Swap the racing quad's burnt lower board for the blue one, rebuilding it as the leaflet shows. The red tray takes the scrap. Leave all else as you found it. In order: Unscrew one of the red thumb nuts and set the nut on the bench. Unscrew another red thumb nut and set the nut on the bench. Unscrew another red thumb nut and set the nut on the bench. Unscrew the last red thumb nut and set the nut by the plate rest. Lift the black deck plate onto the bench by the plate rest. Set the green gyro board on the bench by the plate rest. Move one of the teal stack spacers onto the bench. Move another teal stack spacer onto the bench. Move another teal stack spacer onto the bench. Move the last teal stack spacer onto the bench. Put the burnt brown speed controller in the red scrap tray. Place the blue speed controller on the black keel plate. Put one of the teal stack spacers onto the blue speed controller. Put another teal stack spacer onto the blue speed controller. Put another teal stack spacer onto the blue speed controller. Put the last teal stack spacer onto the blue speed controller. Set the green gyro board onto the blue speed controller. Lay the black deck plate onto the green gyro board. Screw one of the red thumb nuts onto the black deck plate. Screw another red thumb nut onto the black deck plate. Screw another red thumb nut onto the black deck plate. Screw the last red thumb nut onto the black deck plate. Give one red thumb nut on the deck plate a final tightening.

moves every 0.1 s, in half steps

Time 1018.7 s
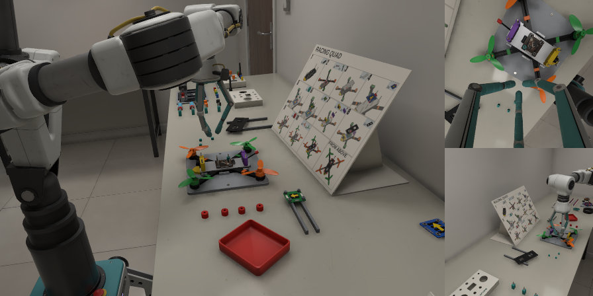C525 R489589462500600500402500482018t500485699i513508700m487507700e477520375

R553494405498464500500e474512421
R549508415498466500500e476516431
R534526440498474500500e482520449
R518538465500482500500
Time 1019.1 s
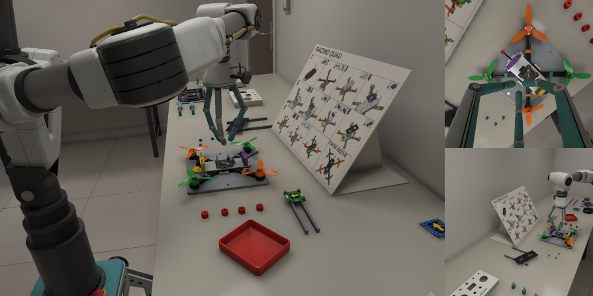C525 R498590447500600500407500463018t500485699i513508700m487507700e473522362

R507532487
hold
hold
R495498503498500500500
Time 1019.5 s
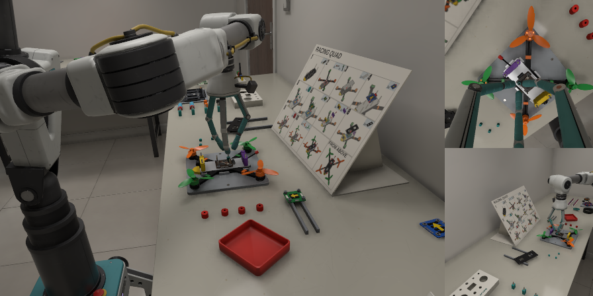C525 R499594445500600500409500460018t500485699i513508700m487507700e473525361

hold
hold
R498512502
R498526502
